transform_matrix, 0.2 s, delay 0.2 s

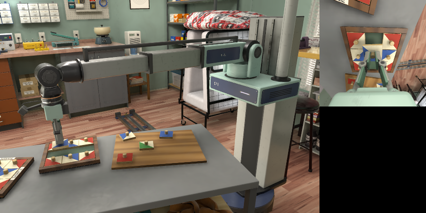R 979 80 75, 0 0 -100, -13 -99 0, 12. Base. Camera 1031 948 475, -44 -83 -34, -88 47 -3
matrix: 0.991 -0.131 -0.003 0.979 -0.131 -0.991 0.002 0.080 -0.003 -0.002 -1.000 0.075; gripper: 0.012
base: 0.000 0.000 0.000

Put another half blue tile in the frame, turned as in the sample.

matrix: 0.981 -0.192 -0.003 1.000 -0.192 -0.981 0.001 0.072 -0.003 0.000 -1.000 0.065; gripper: 0.000
